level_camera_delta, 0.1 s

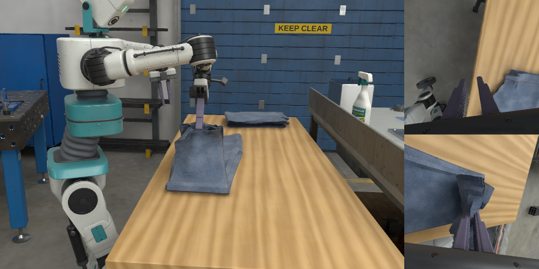R -7 326 1325, -5 83 -55, -7 -55 -83, 8. L -175 335 1880, 14 99 3, 96 -14 24, 25. Base. Camera 517, 0 26 97, 100 -1 0

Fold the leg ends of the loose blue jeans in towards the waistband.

R502521524491500500499 L500500500500500500500 B500500500
